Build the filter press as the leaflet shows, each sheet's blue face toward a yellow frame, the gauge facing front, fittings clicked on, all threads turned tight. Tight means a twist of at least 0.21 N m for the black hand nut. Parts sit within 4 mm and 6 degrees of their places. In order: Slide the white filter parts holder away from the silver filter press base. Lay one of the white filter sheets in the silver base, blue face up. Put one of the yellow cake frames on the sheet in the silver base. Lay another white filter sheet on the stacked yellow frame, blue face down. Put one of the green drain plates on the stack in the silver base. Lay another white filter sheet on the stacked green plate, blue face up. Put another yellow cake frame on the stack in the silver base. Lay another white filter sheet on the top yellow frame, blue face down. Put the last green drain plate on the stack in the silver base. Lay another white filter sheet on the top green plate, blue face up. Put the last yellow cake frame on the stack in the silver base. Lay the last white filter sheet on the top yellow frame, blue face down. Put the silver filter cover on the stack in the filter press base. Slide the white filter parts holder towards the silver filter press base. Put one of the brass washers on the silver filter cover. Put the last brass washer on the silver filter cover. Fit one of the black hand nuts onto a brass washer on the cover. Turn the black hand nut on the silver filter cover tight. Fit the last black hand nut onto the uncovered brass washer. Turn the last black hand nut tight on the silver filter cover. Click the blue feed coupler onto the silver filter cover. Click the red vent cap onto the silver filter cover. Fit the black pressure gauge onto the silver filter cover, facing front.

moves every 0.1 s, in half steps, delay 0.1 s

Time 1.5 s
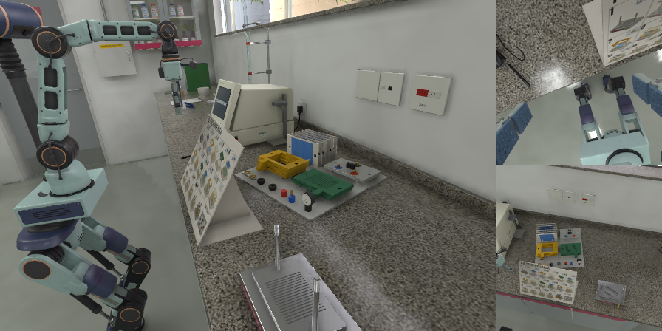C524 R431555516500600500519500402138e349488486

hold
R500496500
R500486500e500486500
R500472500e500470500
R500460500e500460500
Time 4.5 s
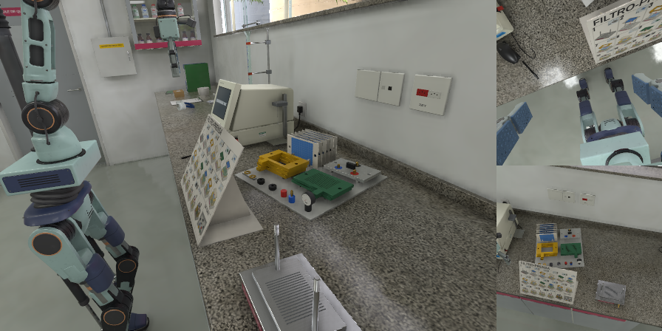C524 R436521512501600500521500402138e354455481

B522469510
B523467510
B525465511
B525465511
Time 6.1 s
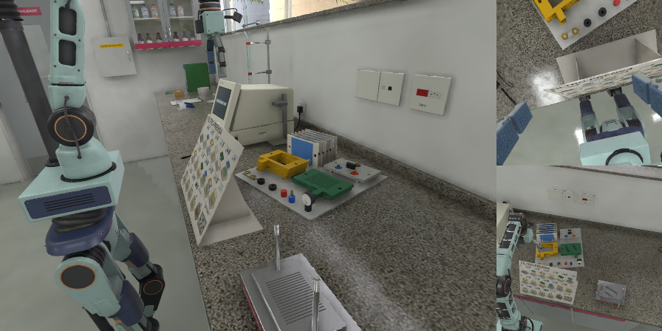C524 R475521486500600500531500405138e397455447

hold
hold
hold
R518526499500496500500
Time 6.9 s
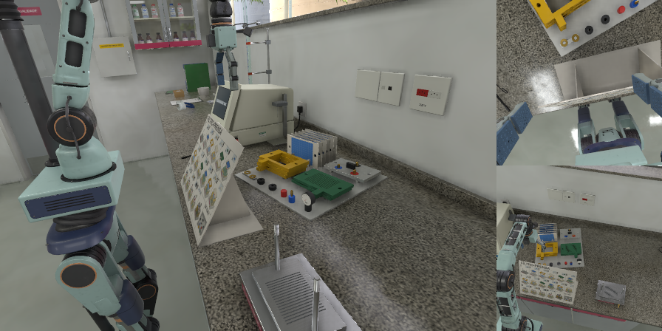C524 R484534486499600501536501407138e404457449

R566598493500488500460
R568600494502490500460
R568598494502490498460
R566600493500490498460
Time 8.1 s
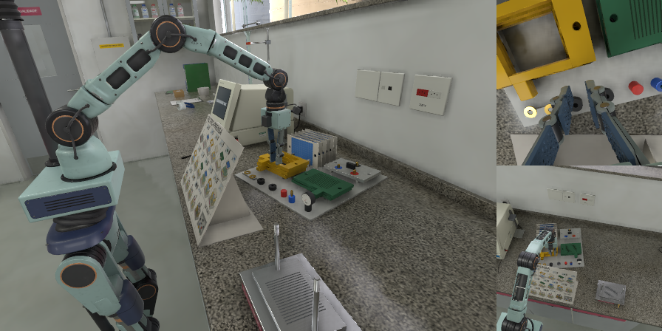C524 R522598483499600500557501418022e447489457

R504510501
hold
hold
R500526500
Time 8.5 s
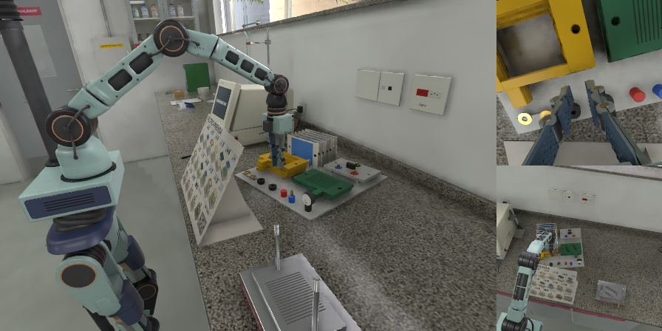C524 R523601482500600499558500418022e449492458

R502550500
R504558501
R504550501
R504538501
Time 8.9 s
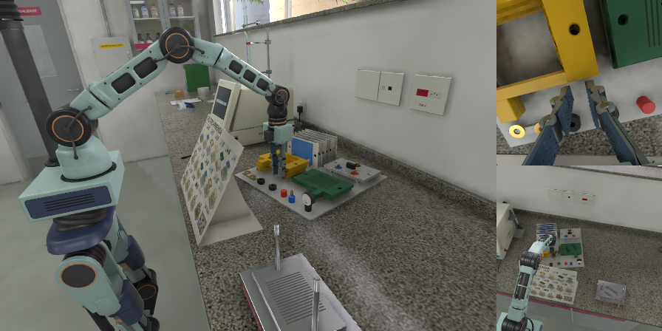C524 R523611483500600499558500418022e451496459

R506530503
R511516508
R515504510
R518502515
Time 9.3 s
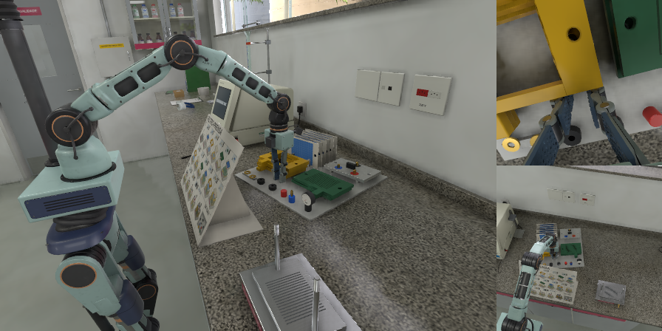C524 R525616483500600499558499418022e454501460

R518502515
R518502515
R518502513
R511502508
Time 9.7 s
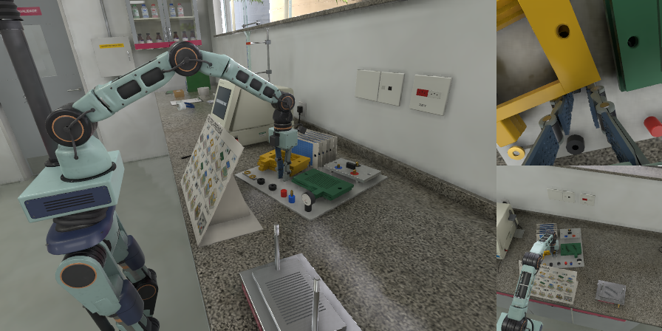C524 R529616486499600499558499418022e456507462

hold
R502502502
R502502502502502500490
R502502502502502500490
R502502502500500500478
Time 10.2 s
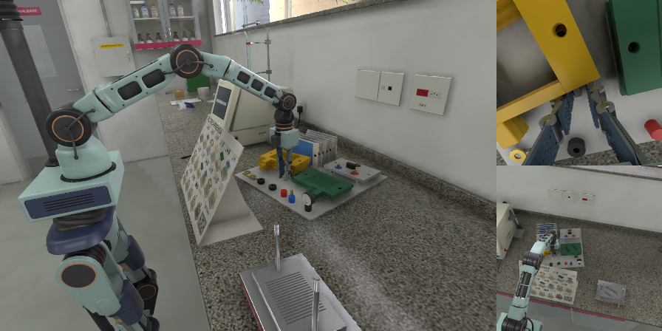C524 R530616487500600500557500418021e456507462

hold
hold
hold
hold
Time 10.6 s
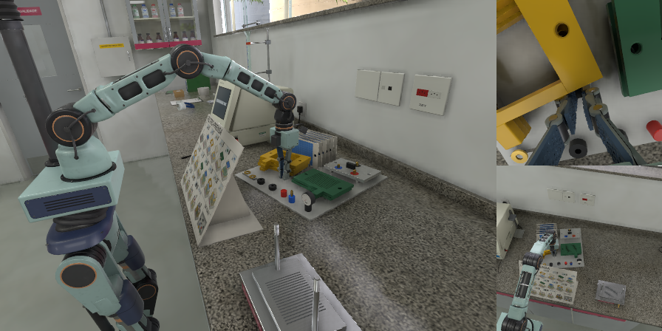C524 R530616487500600499557500418010e456507462

hold
hold
hold
R495498503
R490498513
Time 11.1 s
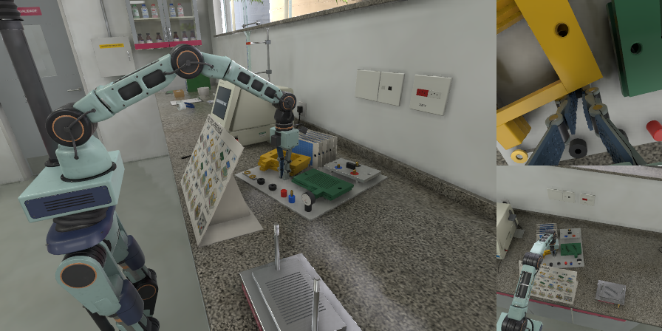C524 R530616487500600499557500418009e456507462

R480498525
R472498540502502500500
R464498551502502500500
R462498551502500502500
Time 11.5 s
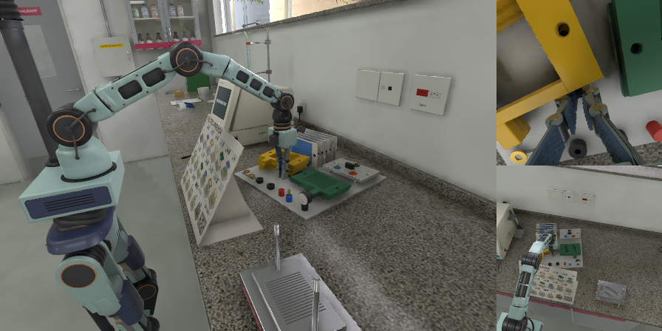C524 R528616490501600499555499417010e455505464

R462498555
R459498559502498502500
R459498559
R461498557502496502500
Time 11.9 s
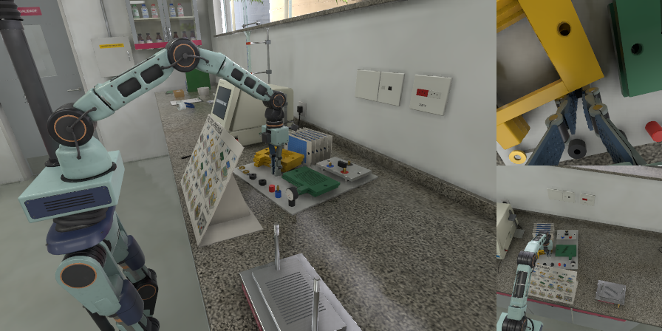C524 R522616498501600499551498414010e451503469

R462498555
R464498551504494503500
R474498539
R484498524
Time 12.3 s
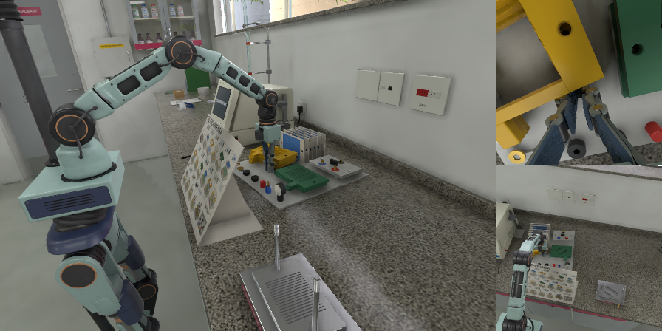C524 R516616507501600499549499413010e448501474

hold
hold
R480496525502498502500
R469496534502504502500
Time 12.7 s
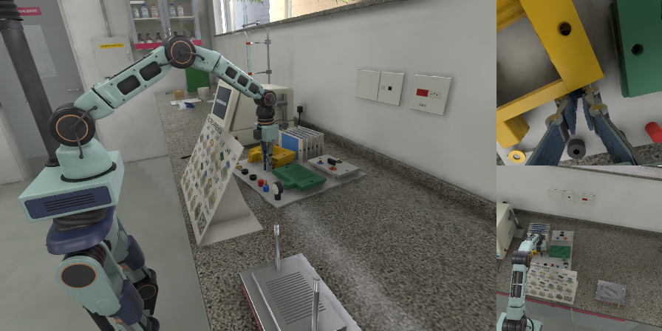C524 R515616508501600499549499413010e448501474

R456492522
R458490500502500502500
R471488490
R485488494
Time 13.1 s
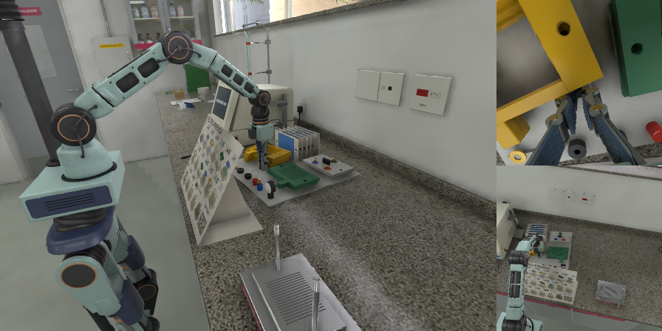C524 R510616511501600500546499411010e445497475

hold
hold
R496494497
R501498496500500502511
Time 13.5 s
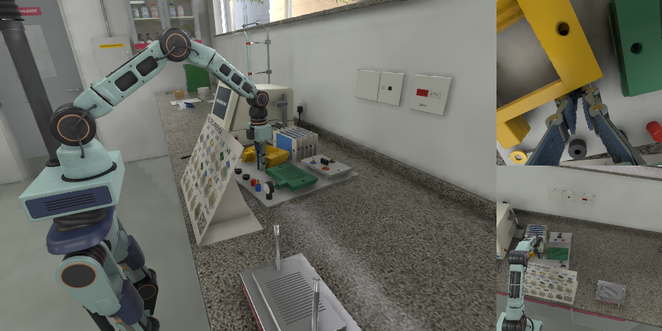C524 R509616510501600500547500411009e445496474

R501500496
hold
hold
R498498500
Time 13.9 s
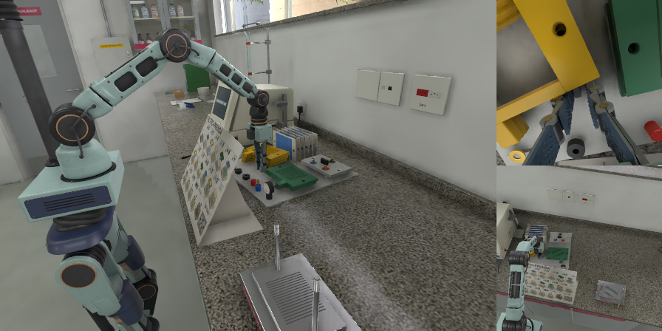C524 R509616509500600500546500411021e445497474

R490486497
R483466491
R485440492500498500500
R492424497500492500500
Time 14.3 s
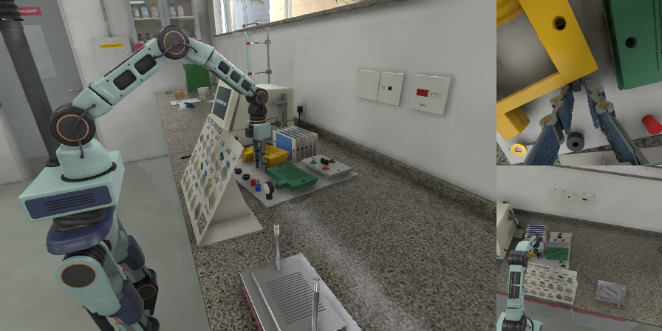C524 R507613508500600500546500411021e443493473

R505424509499472496500
R516430518499450492495
R532446531501440492500
R546460543501438490500
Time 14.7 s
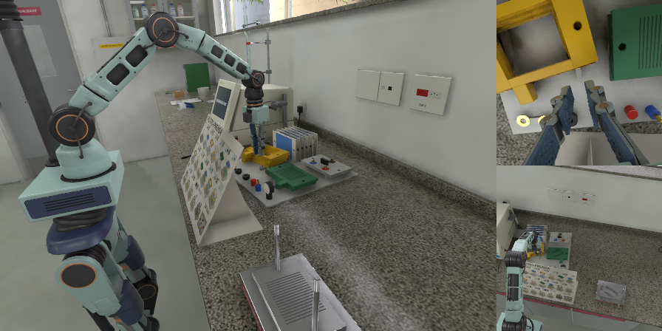C524 R508595511505600501568497427018e439486470

R550474548499440490500
R551476550500440488500
R551476550500438486500
R551478550500438486500
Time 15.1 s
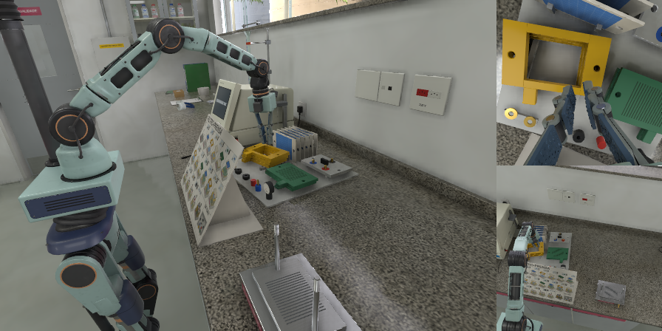C524 R518589520510599504592492461016e442490471

R551480550498440486500
R552482548496440483500
R544484545496440483500
R535488535496442483500
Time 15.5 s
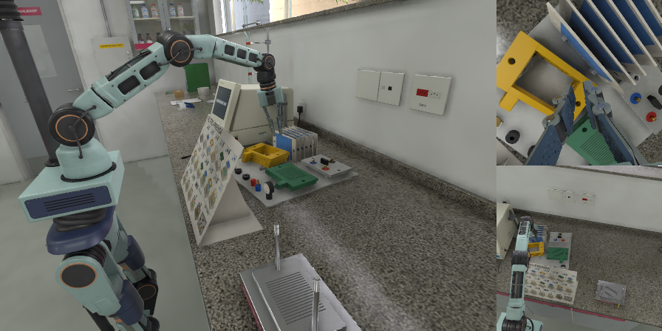C524 R530584533519598509597480513016e448502475

R525494522496452485500
R514500512496466489500
R507500505497480493500
R502500502
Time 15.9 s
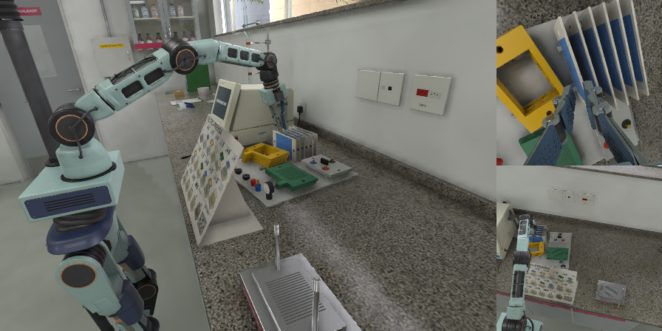C524 R535583537524596512586473544016e449504476

hold
hold
R505522505
R510544512502500498500
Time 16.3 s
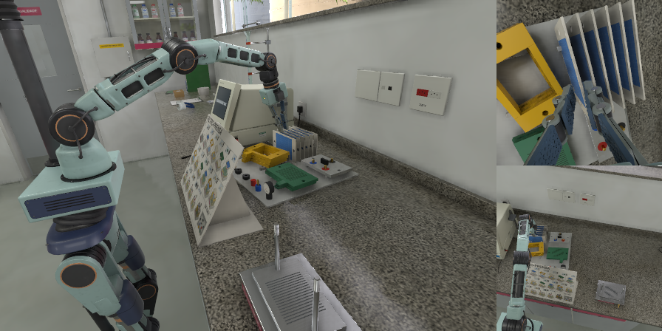C524 R535583537525596513585472545016e449505476

R510550512
R509536507
R506520503500500498500
hold
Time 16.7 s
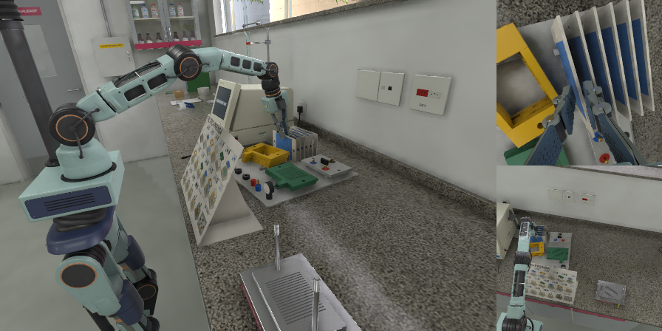C524 R537593539525596513585471545016e451510478

R500500500
hold
hold
R500500500500500500485
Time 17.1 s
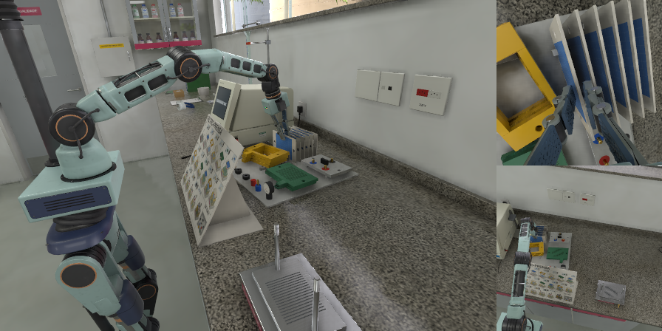C524 R537593539526596513585471545016e451510477

hold
hold
hold
hold
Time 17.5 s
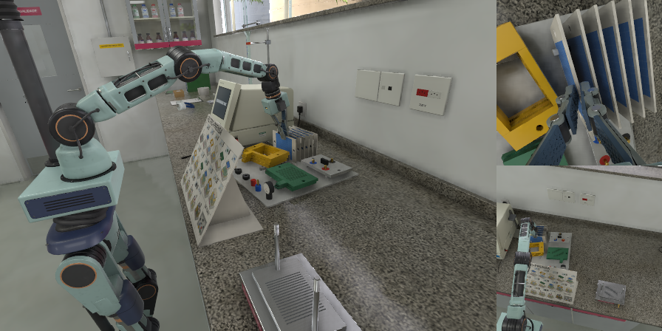C524 R537593539526596513585471545007e451510477

hold
hold
hold
hold
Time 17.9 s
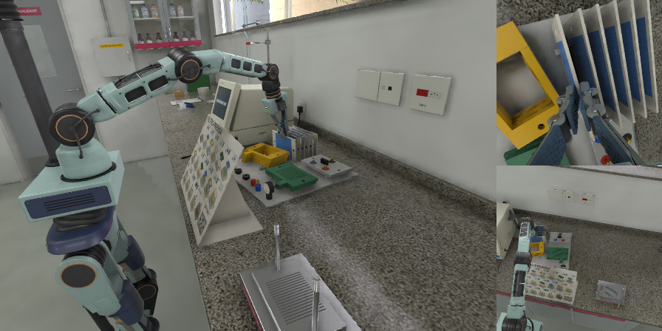C524 R537593539524596512585473545005e451511478

hold
hold
R506474503
R506448503
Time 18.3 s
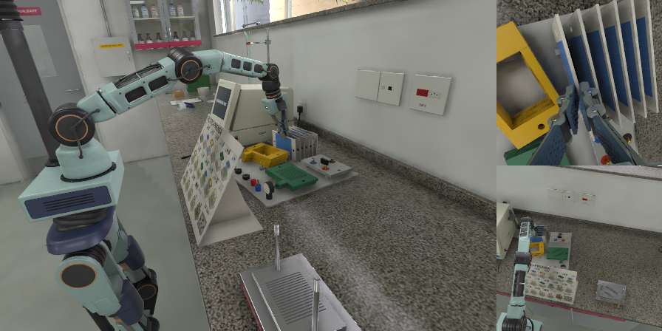C524 R537593539524596512585473545005e451511478

R492426497
R478436487505504495500
R468442469507518497500
R455442445510532503500
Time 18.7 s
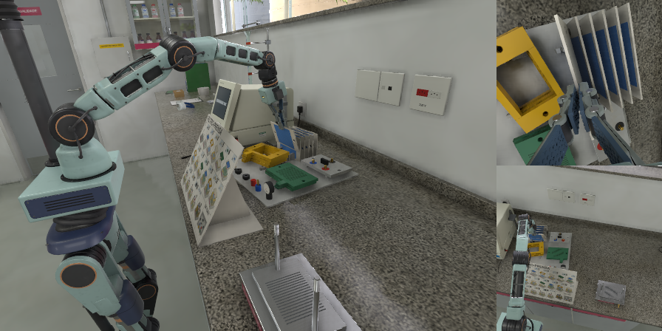C524 R534580537526595514586470542003e448502475

R450438428513546506500
R452440412515554506500
R460446399517560507500
R465456394519562507500
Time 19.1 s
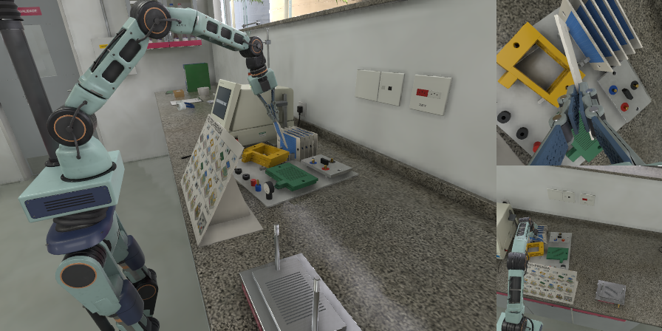C524 R524567520530594515595470504003e436479463

R475466391521560505500
R480472388522560503500
R483474382524560503500
R485476383526560504500
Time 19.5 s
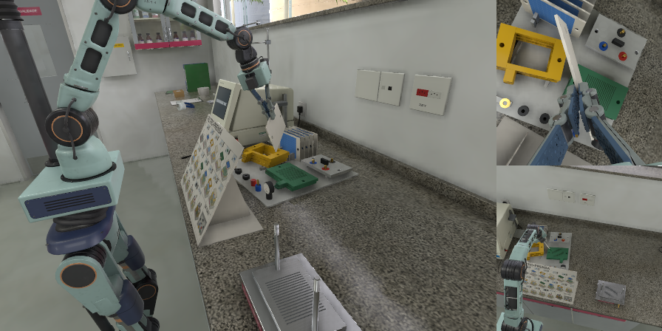C524 R518559495535592517586476456003e421465450

R489480383528558502500
R490482385528556500500
R491482383530558500500
R490482385532556501500
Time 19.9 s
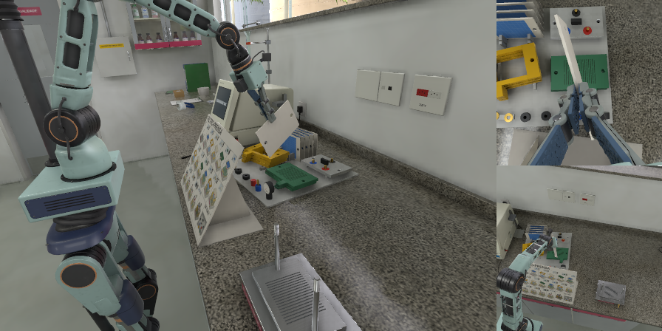C524 R516554469542588520558491419003e409458441

R492486388534554501500
R496488388535554499500
R498490391536552499500
R500494391539550498500
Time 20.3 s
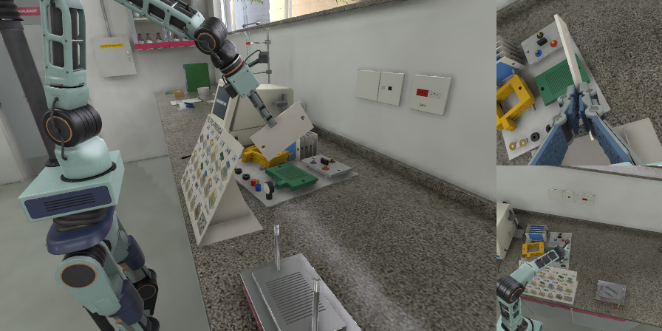C524 R514551441553581524515519403003e399455433

R502500387541550496500
R503502385543548496500
R501504383543544494500
R499508381544542490500
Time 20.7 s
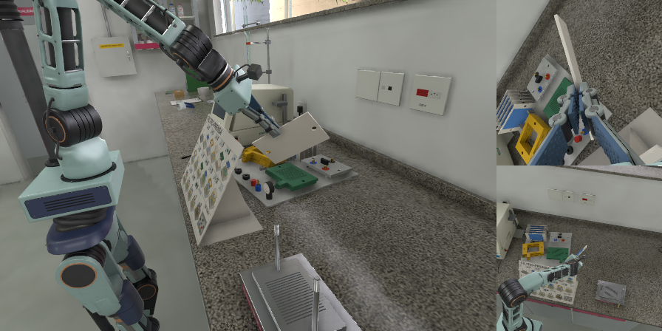C524 R514551419563573527485546412003e400455428

R495510380542538490500
R491510379540532490500
R487512379538528487500
R483516378537524485500
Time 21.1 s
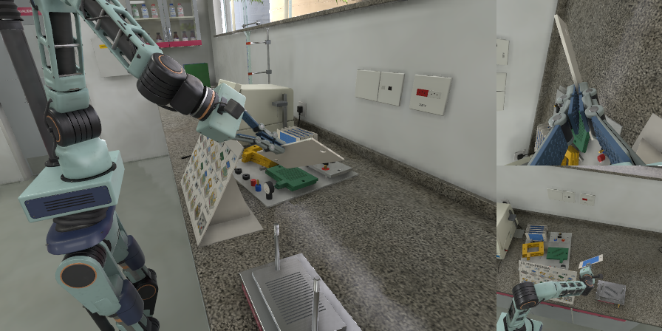C524 R513554392576559529468572438003e404459416

R479520384535520485500
R475524383535518483500
R472530387533516481500
R469540390533514479500
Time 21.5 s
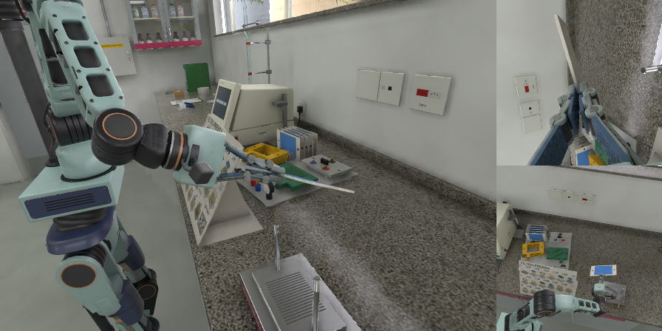C524 R507560363587538531472590468003e411471393

R468554400534510477500
R470566413532508476500
R479566436527506480500
R486556460520504485500
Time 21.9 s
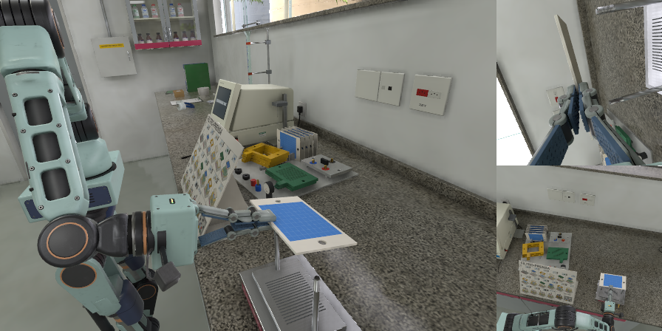C524 R501572345593518532485598490003e412488374

R493532481
R497510495502502498500
hold
hold
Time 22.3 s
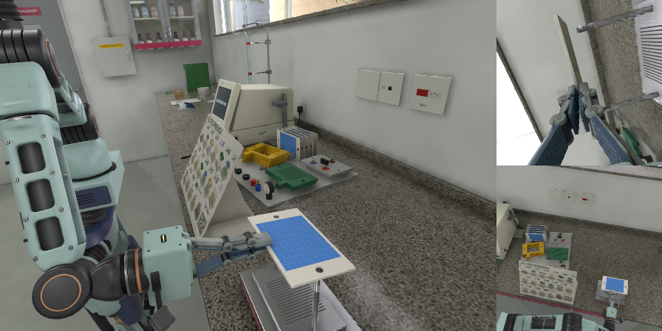C524 R500577341594510532490599497003e412500366

R499512504
R497526508500502500500
R497528506
R498526502
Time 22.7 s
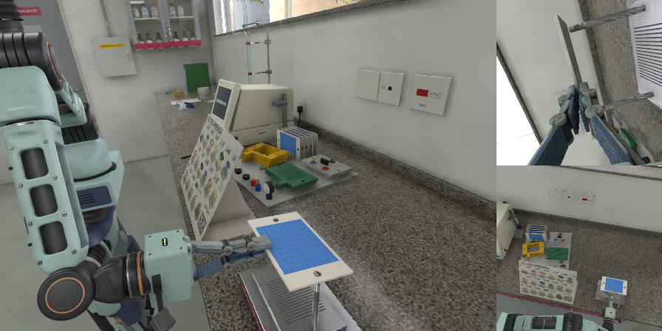C524 R499581342595510531490599497003e412501365

R500532500
R500548500500500502500
R500564500
R500580500500502502500
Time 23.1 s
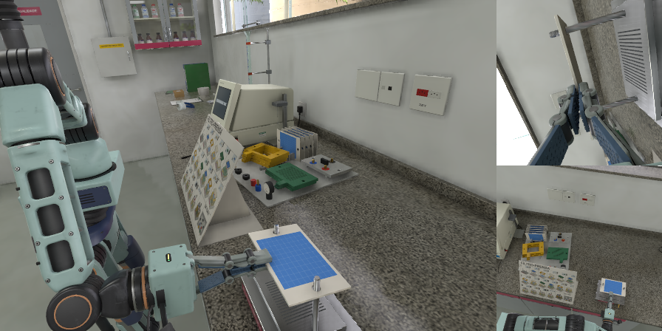C524 R499592343594511531490599497003e414509362

R498580500
R498568500498500502500
R498554500
R498538500
